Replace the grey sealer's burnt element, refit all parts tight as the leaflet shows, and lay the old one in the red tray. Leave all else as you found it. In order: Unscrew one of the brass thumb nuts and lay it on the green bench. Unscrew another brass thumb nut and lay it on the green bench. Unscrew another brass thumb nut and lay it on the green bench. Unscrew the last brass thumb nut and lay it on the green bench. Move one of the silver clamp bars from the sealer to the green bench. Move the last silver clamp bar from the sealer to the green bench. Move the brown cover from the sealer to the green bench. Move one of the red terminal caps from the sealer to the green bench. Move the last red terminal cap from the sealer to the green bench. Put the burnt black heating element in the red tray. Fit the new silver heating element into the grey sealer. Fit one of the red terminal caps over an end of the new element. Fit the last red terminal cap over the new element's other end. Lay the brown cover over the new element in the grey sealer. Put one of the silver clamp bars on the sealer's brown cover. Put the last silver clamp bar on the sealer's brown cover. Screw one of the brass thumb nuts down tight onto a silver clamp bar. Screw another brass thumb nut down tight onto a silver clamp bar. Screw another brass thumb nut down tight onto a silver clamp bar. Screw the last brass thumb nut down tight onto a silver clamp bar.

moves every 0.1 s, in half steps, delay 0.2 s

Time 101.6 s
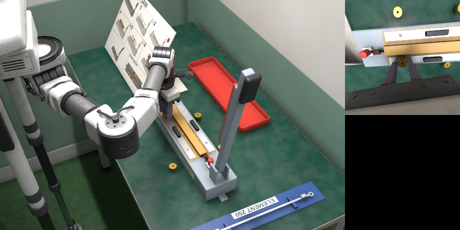C543 R488744509499600500546500411029e463679423

R500500500500620500500
R500500500500618500500
R500500500500618500500
R502500499501620502500e501496502
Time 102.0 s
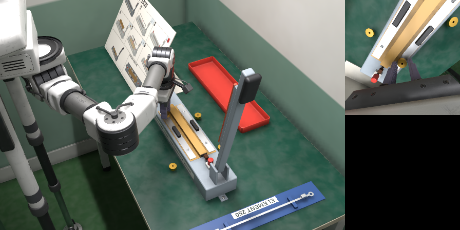C543 R488744509500600500464500407029e463676423

R500500500501620502500
R500500500500618500500
R500500500500618500500
R500500500500620500500
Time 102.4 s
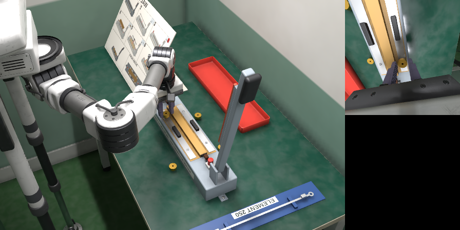C543 R488744509500600500407500464029e463674423

R500500500500620500500
R500500500500618500500
R500500500501618502500
R500500500501620502500
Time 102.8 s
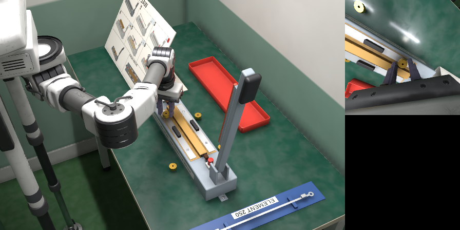C543 R488744509500600500411500545029e463671424

R500500500500620500500
R500500500500618500500
R500498500500618500500e500488506
R500500500501620502500
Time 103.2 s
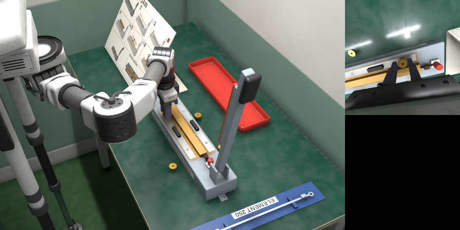C543 R488744509500600500473500596029e462667425

R500500500501620502500
R500500500500620500500
R500498500498618501500
R500500500501618502500
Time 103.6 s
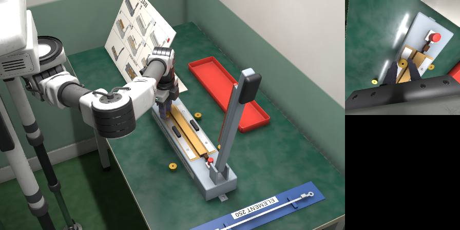C543 R488744509500600500553500585029e462664425

R500500500501612502489
R500500500500580500500
R500500500500542500500
R500500500500514500500
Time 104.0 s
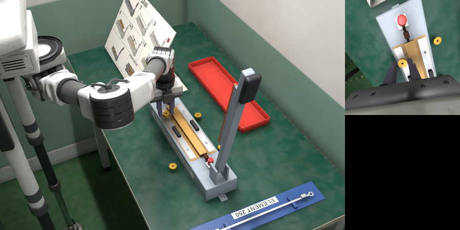C543 R488744509500600500598500519029e461659427

hold
hold
hold
hold
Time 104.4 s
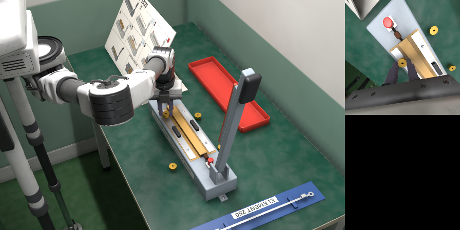C543 R488744509500600500600500500023e461657428

R500500500500456500500
R500500500500412500500
R500500500500390500500e504528491
R500500500500388500500
R498500501500388500500
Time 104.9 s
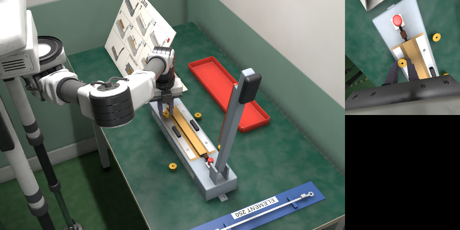C543 R488744509500600500596500529023e461659427

R498500501499388498500
R498500501499388498500
R498500499500388500500
R498500499500388500500
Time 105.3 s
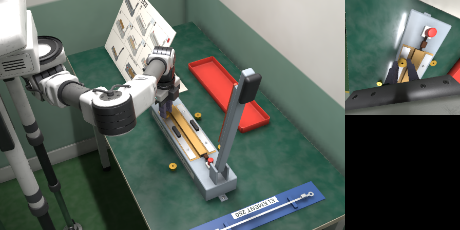C543 R488744509500600500548500588023e462664426

R498500499500386500500e500524494
R498500499500386500500
R498500499500388500500
R498500499500388500500
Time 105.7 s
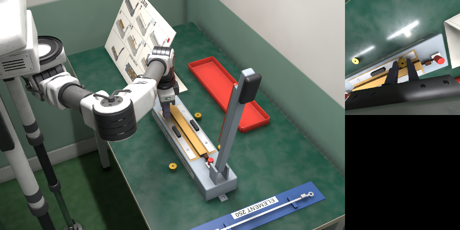C543 R488744509501600500471500596023e462667425

R498500499498388501500
R499500496498388501500
R499500496500388500500
R499500496500388500500
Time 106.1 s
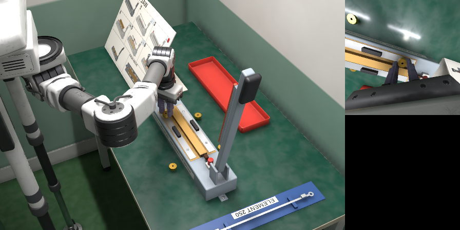C543 R488744509500600500412500547023e463671424

R499500498499388498500
R499500498499388498500
R499500498499388498500e501518498
R501500498499388498500
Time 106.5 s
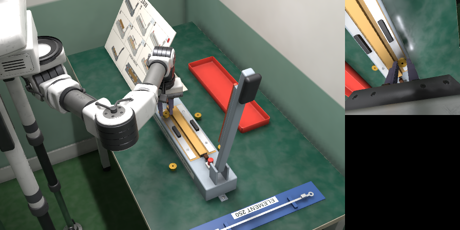C543 R488744509499600500404499471023e463673424

R501502498501388498500
R501502498502388499500
R501500498502388499500
R501500498502386499500
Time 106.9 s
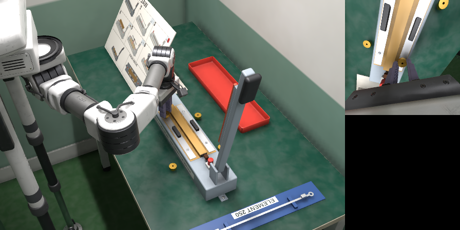C543 R488744509500600500453500412023e463676423

R500500500499386498500
R500498500499388498500
R500498500500388500500
R500498500500388500500e499512496
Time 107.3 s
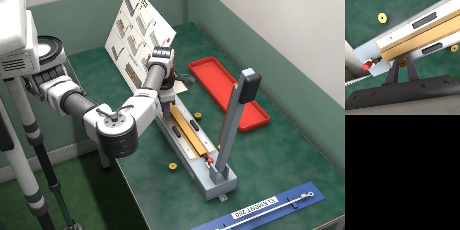C543 R488744509500600500530500405023e463678423

R500498500500394500500
R500498500500432500500
R500498500500472500500
hold
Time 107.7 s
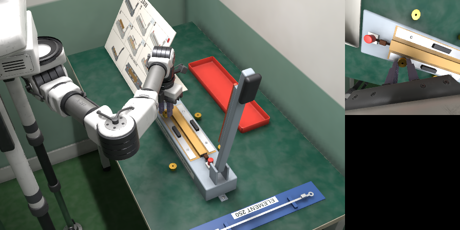C543 R488743509500600500588500453023e463680423

hold
R500490500500504500500
R498476499500510500500
R487466485500532500500
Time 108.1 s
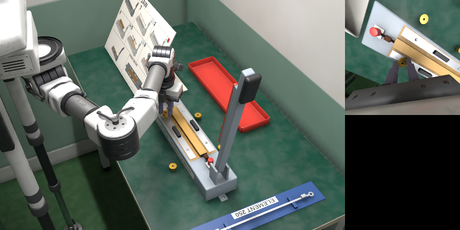C543 R488743509500600500593500464023e463680423

R472468468500558500500
R457496452500584500500
R449532446500600500500
R461570459501602502500e453528467
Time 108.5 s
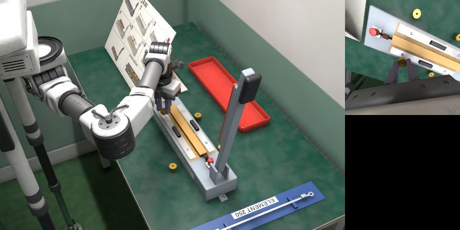C543 R485738506500600500583500445023e459676420

R479590479501594502500
R494586493499576502500
R498568499498556501500
R500544500499532498500
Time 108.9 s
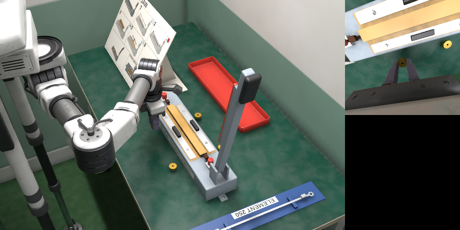C543 R477749498500600500530500405023e450680413

R500528500
R500512500500504500500
hold
hold
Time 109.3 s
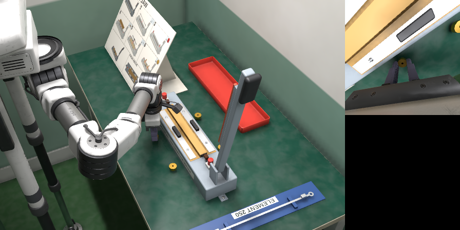C543 R477760497500600500503500400023e451686413

R500502500500500500510
R500500500
hold
hold
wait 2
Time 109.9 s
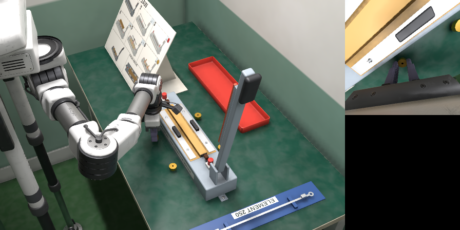C543 R477760498500600500502500400023e451686413

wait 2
R500490500
R500476500500504500500
R500454500500524500500
R502436499500546500484
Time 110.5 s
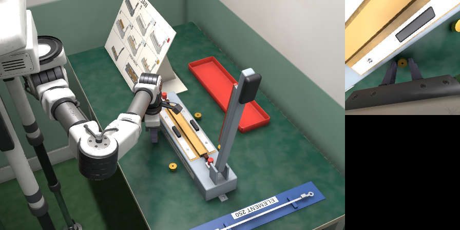C543 R477759498500600500502500400033e451685413

R510418497500568500500
R524412491501584502500
R550432480501594502500
R574462469500594500500
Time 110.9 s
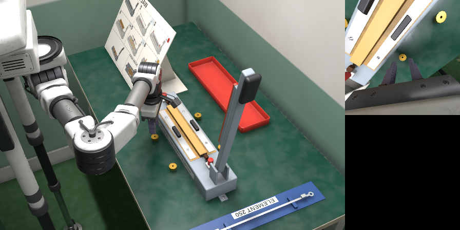C543 R478747497500600500474500403033e449679413

R580492467500582500500
R567508473500568500500e507506502
R541518482500548500500
R518522491500530500500
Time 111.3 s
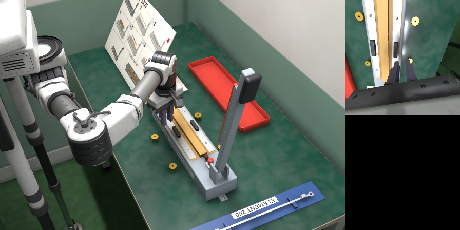C543 R490738492500600500422500437017e448673413

R504514499499514498500
R500506500
hold
hold
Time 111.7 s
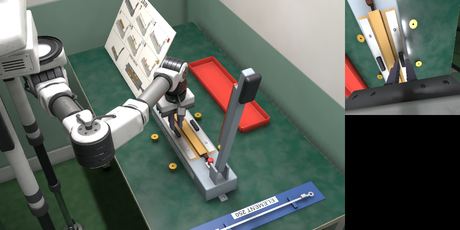C543 R496741490500600500409500459017e449675414

hold
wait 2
R501510502
R501522502
R501528502
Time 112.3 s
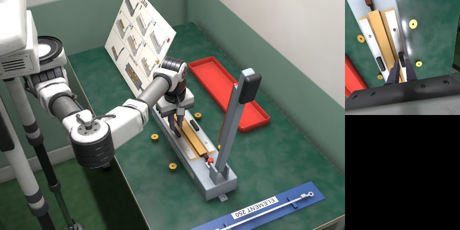C543 R496741490500600500409500459017e449675413

R501526502
R501516502
hold
hold
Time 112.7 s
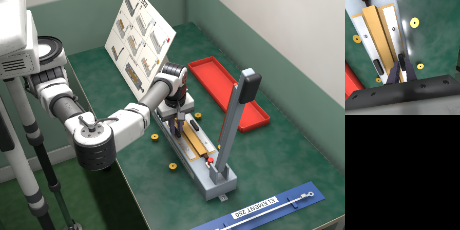C543 R496747490500600500409500459017e450677414

R500500500500500500490
hold
hold
hold
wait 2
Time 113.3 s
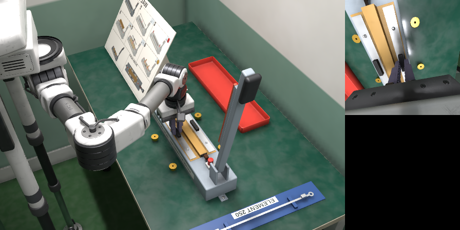C543 R496747490500600500409500459011e450678414

R500488500
R499474498500500500504
R496458493
R489450482
R470460452
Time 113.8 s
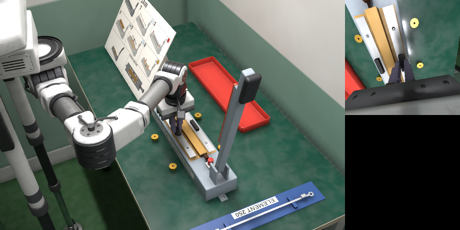C543 R496744490500600500409500459011e450677414

R451478422
R439492403
R439500401
R440518405
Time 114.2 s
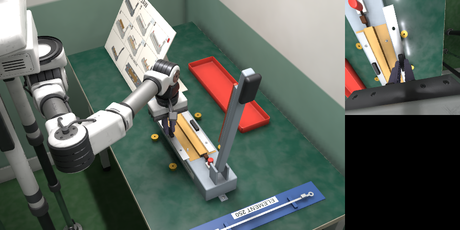C543 R489737479501600500409501459011e438673408

R446540413
R462572440
R481596470
R493594491e499554498
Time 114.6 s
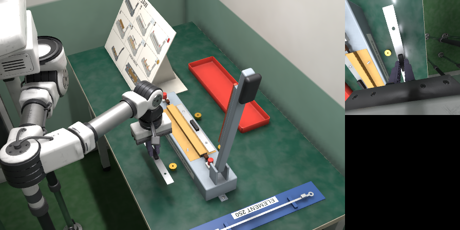C543 R477742460500600500409500459011e412676401

R499576498e508546500
R500550500
R500528500
R498514501
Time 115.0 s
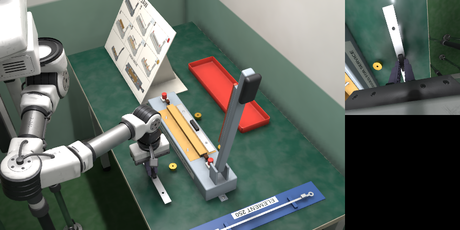C543 R476760458500600500409500459011e409686400

hold
hold
R500502500500500500510
R500500500500500500509
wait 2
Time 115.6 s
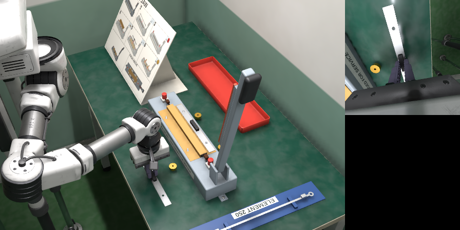C543 R476762458500600500409500459011e409688400

hold
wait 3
R500488500
R502470499
R502442499
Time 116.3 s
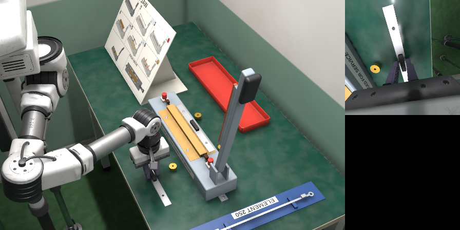C543 R476762458500600500409500459020e409688400

R503420503500500500497
R513404515
R528406532
R551434556
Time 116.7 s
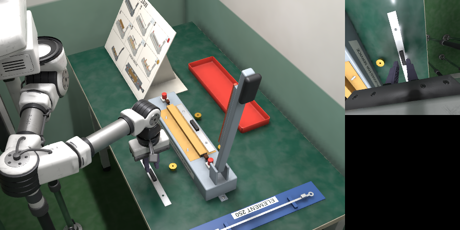C543 R476751459500600500409500459020e408682401

R569468576
R579490590
R582498591
R581500589
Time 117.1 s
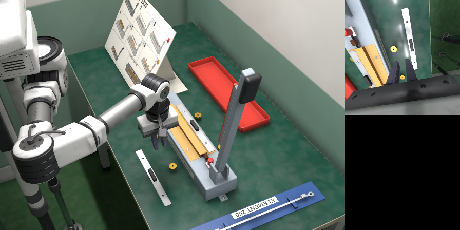C543 R485738468500600500409500459017e424674404

R579502588
R573506581500500500500
R563510569
R542518544
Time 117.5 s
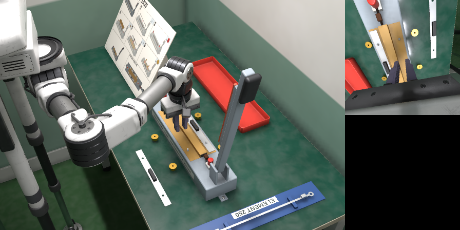C543 R502737486500600500409500459017e449673414

R518524520
R505518505
hold
hold
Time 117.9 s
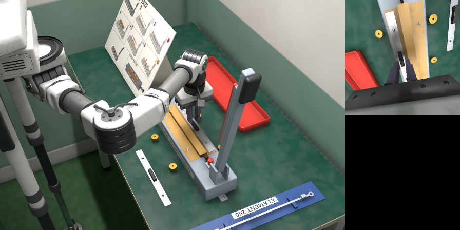C543 R511741496499600500409499459017e462675422

hold
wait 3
R500510500
R500520500
R502528501
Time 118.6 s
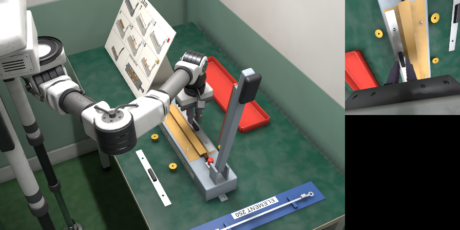C543 R511741497500600500409500459017e462675422

R502526501
R500516500
hold
R500500500
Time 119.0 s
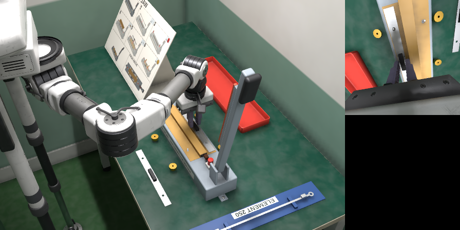C543 R511746497500600500409500459017e462677423

R500500500500500500490
hold
hold
hold
R500500500
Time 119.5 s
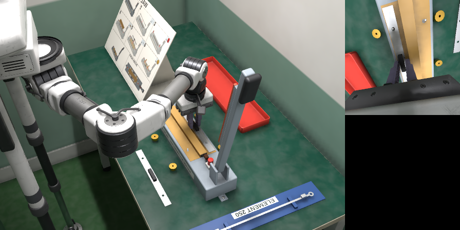C543 R511747497500600500409500459017e462678422

hold
hold
R500500500500500500504
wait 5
R500488500
R502476501
R509458502e501486502
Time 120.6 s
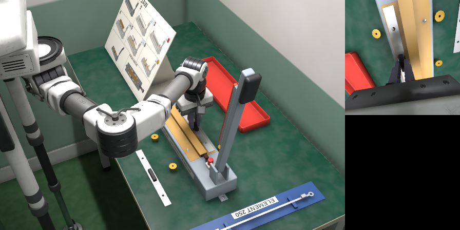C543 R511747497500600500409500459011e462678422

R521450507e509484510
R553458518
R585482530
R602512536
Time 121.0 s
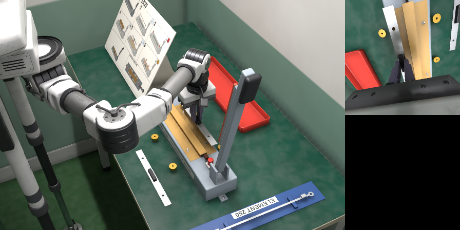C543 R514738498500600500409500459011e463675423

R597538533
R567570523
R534596511
R511596501
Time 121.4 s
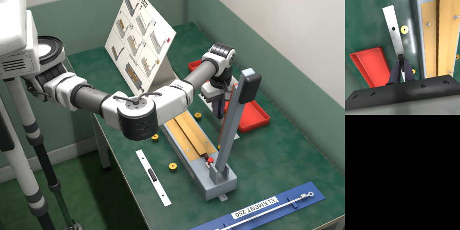C543 R533742504499600500409499459011e474677435

R502578499
R500552500
R500532500
hold
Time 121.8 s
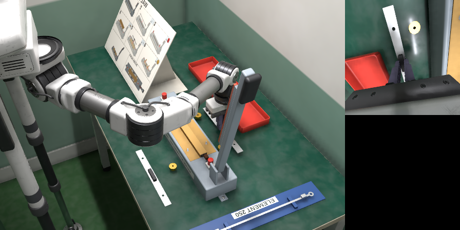C543 R536759505500600500409500459011e478686438

hold
R498502501500500500510
R498502501500500500509
hold
R500502500
hold
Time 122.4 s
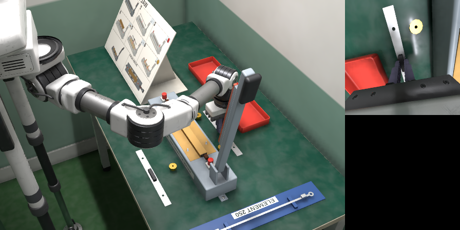C543 R536762505500600500409500459011e478688438

hold
hold
hold
R500490500
R500476500
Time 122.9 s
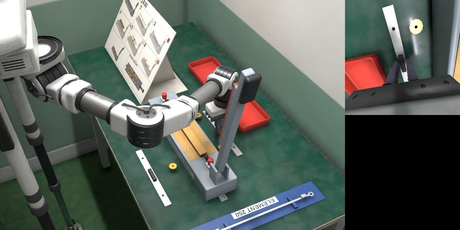C543 R536762505500600500409500459020e478688438

R500452500
R500432500500500500515
R493412498
R479404493
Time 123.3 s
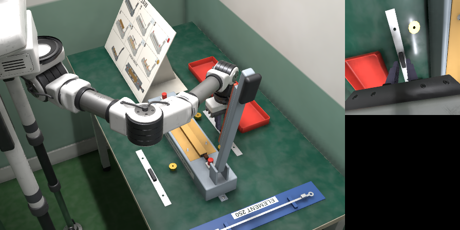C543 R536755505500600500409500459020e477685438

R451422481
R423450470
R405476465e441488438
R400490464
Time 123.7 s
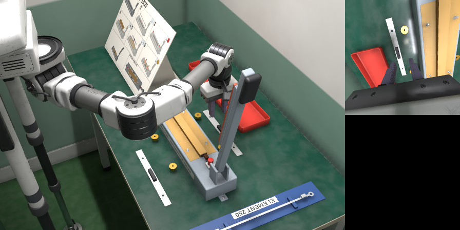C543 R529739502500600500409500459035e474676434

R408498468
R421500470
R445500480
R465500487
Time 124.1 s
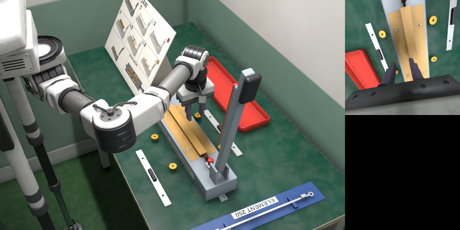C543 R510736496501600500409500459035e461673422

R484500494
hold
hold
hold
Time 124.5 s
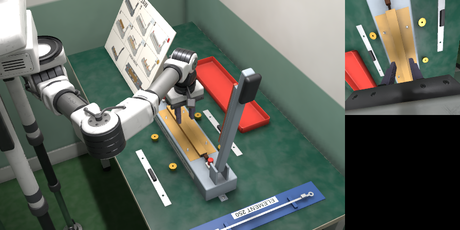C543 R503736493500600500409500459035e455673418

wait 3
R500512500
R500524500
R501540502
R501548504
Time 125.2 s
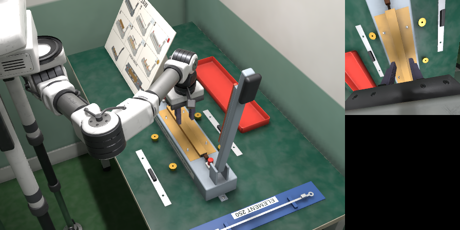C543 R503738493500600500409500459035e456673418

R499546502
R498534501
R500516500
R500506500
